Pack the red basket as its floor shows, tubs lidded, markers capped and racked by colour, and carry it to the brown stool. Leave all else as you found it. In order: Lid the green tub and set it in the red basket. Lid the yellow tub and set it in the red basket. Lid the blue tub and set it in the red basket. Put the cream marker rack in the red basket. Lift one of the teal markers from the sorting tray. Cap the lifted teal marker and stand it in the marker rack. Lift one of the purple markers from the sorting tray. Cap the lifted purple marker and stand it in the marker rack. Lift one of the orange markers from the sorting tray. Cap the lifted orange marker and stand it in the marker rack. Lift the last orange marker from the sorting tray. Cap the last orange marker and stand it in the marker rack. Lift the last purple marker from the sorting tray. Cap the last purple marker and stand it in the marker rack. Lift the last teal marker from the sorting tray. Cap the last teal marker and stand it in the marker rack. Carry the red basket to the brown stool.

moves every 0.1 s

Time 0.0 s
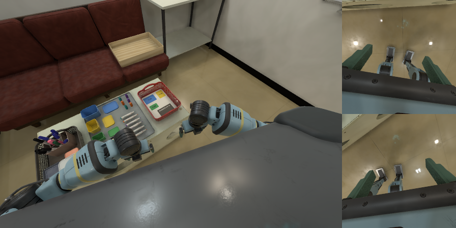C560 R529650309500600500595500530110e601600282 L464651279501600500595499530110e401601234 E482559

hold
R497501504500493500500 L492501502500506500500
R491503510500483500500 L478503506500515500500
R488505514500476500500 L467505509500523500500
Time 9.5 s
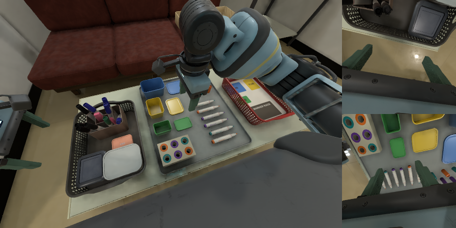C560 R514580311500600500468500595068e584557310 L409582273500600500530500405110e367547211 E482559

Re499502506 Le499508504
Re499501504 Le499507504
R500501500e499501504 Le499506503
hold
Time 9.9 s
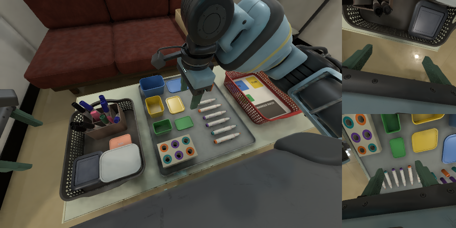C560 R515574309500600500468500595068e585551311 L409576272500600500530500405110e367545211 E482559

Re499501502 Le500504502
R500500500501500500500
Re499501502 L500501501e500504502
hold
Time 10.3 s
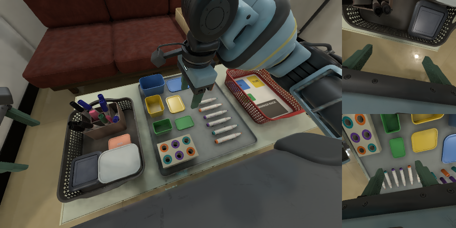C560 R515573309500600500468500595068e585550311 L409575271500600500530500405110e367544211 E482559

hold
hold
hold
E501500
E514500
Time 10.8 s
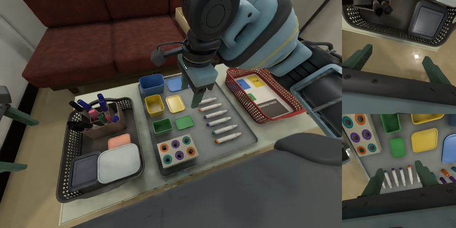C560 R515572308500600500468500595068e585550311 L409574271500600500530500405110e367544212 E482559

E538501
E562502
E569503
E554502
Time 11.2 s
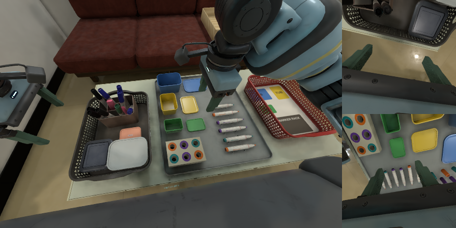C560 R530572304500600500489500599068e599549292 L419574289500600500510500400110e365544240 E494560

hold
hold
hold
hold
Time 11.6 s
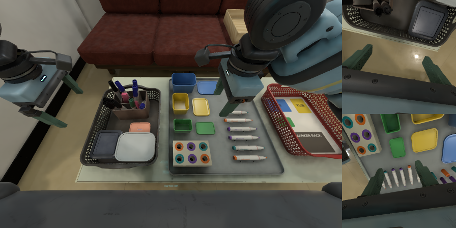C560 R538572300500600500499500600068e605549281 L426574298500600500499500400110e367544254 E500560

hold
hold
R500515500e506498497
R500531499e512496494
R501543499499501500500e515495492
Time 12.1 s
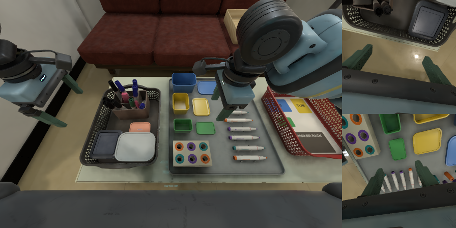C560 R538578300500600500499500600068e607548280 L426574298500600500499500400110e367544254 E500560

R500550499e512502492
R500547499e506512493
R500541499
R500531499
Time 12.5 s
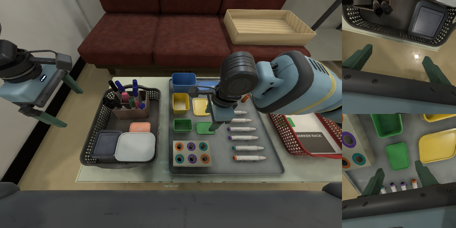C560 R538599300500600499500501600068e610552277 L426574298500600500499500400110e367544254 E500560

R500523499
R500512500
hold
hold
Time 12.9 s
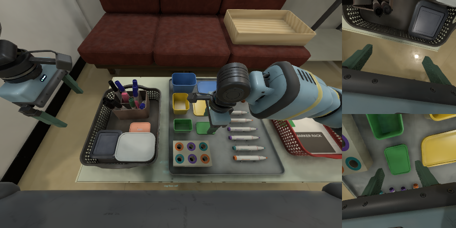C560 R538605300500600500500500600068e610556276 L426574298500600500499500400110e367544254 E500560

R500511499
R501522499
R501523499
R500518500
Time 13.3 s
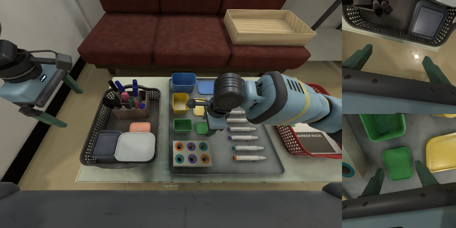C560 R538612299501600500500500600068e610559274 L426574298500600500499500400110e367544254 E500560

R499512500
R500505500
hold
hold
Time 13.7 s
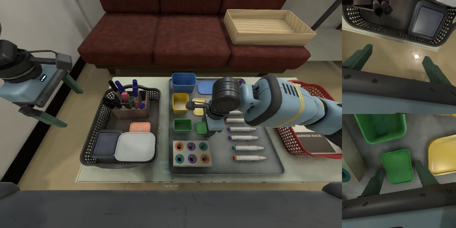C560 R538615300500600500500500600068e610561274 L426574298500600500499500400110e367544254 E500560

R500500499500501500478
hold
R500500500
hold
R499498500
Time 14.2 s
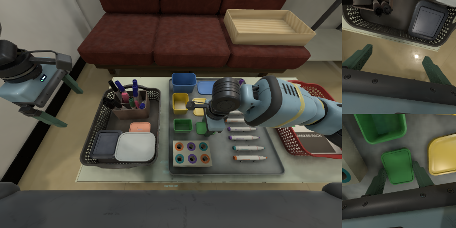C560 R538615299501600500501500600057e610561274 L426574298500600500499500400110e367544254 E500560

R498487500
R495474501e498487507
R482467503e486484516
R468467504
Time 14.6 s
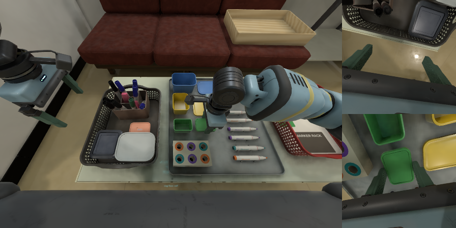C560 R536608300500600500501500600057e607556277 L426574298500600500499500400110e367544254 E500560

R458477505
R454489505
R457498505
R464504504
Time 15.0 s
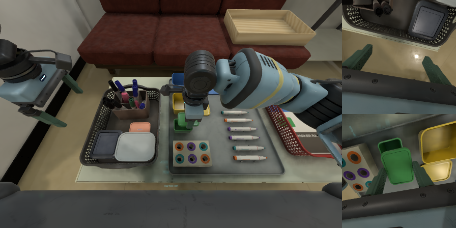C560 R515599302501600499501501600057e590555287 L426574298500600500499500400110e367544254 E500560

R475509502
R485512501
R493508501
hold
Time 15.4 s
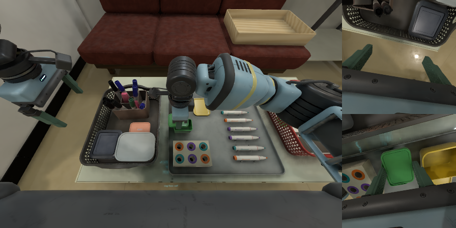C560 R508603303501600499501501600057e582557288 L426574298500600500499500400110e367544254 E500560

R500500500
hold
R501500500
R507500497497500497500
R511500494493500493500e498493502
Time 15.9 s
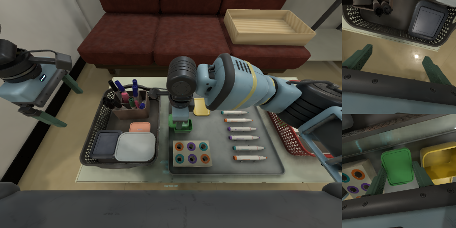C560 R509603302502600498501502600057e583557288 L426574298500600500499500400110e367544254 E500560

R509501495492500492500e493488505
R505503496493500492500e490486506
R503503497495500495500e495492503
R503502497
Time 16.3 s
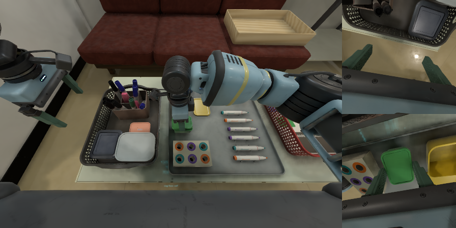C560 R512604300512598487502513599057e580553290 L426574298500600500499500400110e367544254 E500560

R504501496
R504501496501500501500
R503502498504500504500
R501503499507500507500
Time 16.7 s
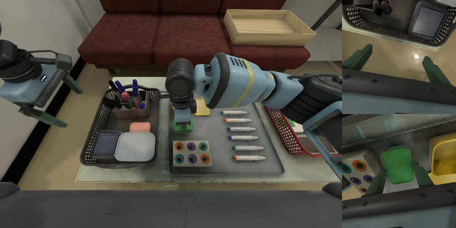C560 R513605299510599490502510599057e583553289 L426574298500600500499500400110e367544254 E500560

R500504499508500508500
R500504500507500507500
R500507500504500504500
R500510500
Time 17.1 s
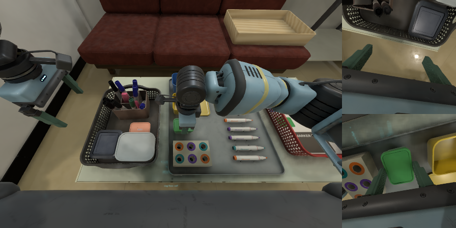C560 R513606299500600500501500600057e589555287 L426574298500600500499500400110e367544255 E500560

R500513500
R500516500
R501517500
hold
R501516499
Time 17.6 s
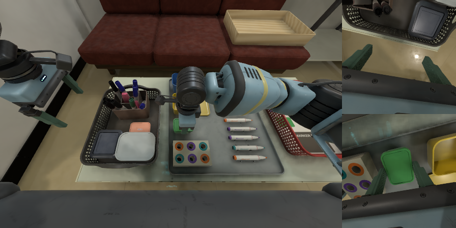C560 R513607299500600500501500600057e589556287 L426574298500600500499500400110e367544255 E500560

hold
R501514499
R501501500 L500501501
R503485500
R517470501e517482499
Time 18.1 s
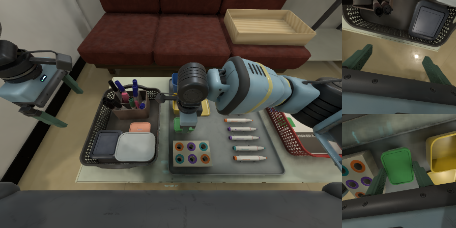C560 R514602299500600500501500600057e589554287 L426574298500600500499500400110e367544254 E500560

R534465503e532477493
R549476504e544483484
R557486504e550489476
R560491504e550492470
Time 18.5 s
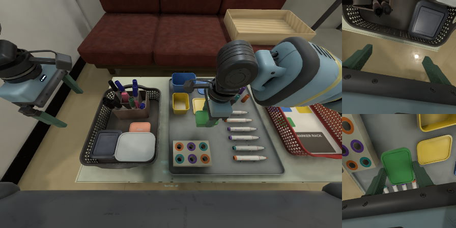C560 R533593300500600500501500600057e607547280 L426574298500600500499500400110e367544254 E500560

R559492504e546492467
R559493504e543491464
R560493504499499500500e539490462
R560492504
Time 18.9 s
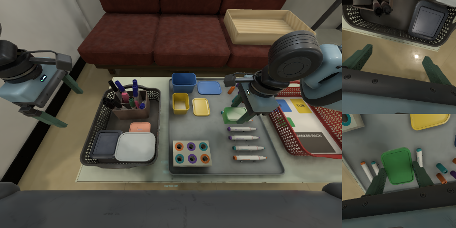C560 R560590302500600500501500600057e626543264 L426574298500600500499500400110e367544254 E500560

R560492504
R560493504
R560493504
R559492504
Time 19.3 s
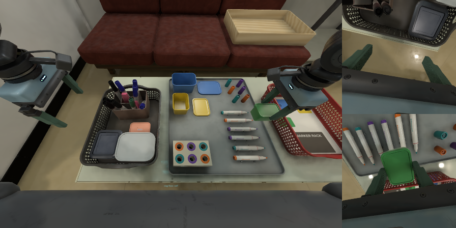C560 R587586303500600500500500600057e638540247 L426574298500600500499500400110e367544254 E500560

R559492504
R559493505
R556493504e508492478
R550494504e506491483
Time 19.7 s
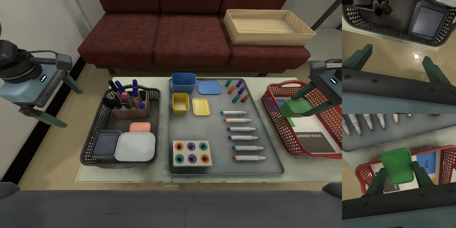C560 R612583305500600500500500600057e643537235 L426574298500600500499500400110e367544254 E500560

R542497503e503496490
R532501502
R522504502
R511503501500500500500
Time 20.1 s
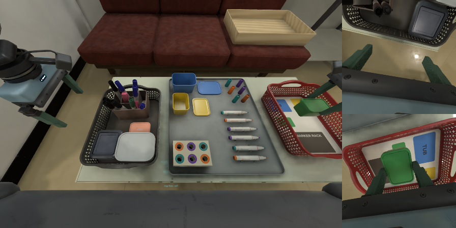C560 R628583306500600500500500600057e644536231 L426574298500600500499500400110e367544254 E500560

R503502500
hold
hold
R501511501
R503523502
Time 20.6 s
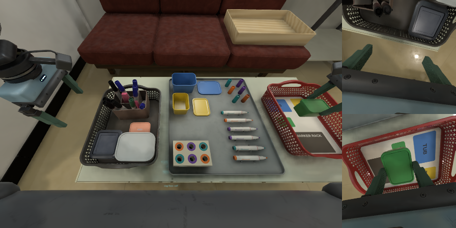C560 R629585306500600500500500600057e644536231 L426574298500600500499500400110e367544254 E500560

R502531502
R501533501
R501532501
R500528500
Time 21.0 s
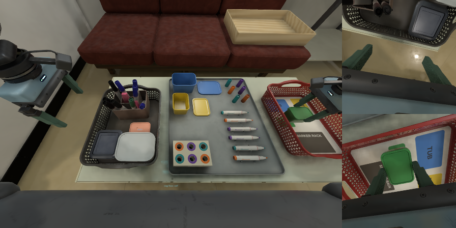C560 R629599307500600500500500600057e644539232 L426574298500600500499500400110e367544254 E500560

R499522499
R500516500
R500510500
R500504500
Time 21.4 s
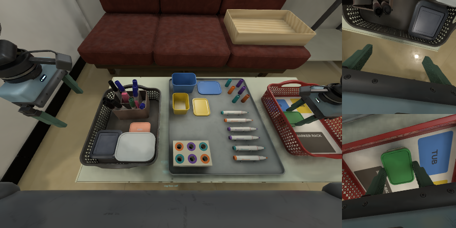C560 R629606307501600500500500600057e644541232 L426574298500600500499500400110e367544254 E500560

hold
hold
R500501500500500500500
hold
hold
hold
R500500500
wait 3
R500500500500500500510
R500500500500500500507
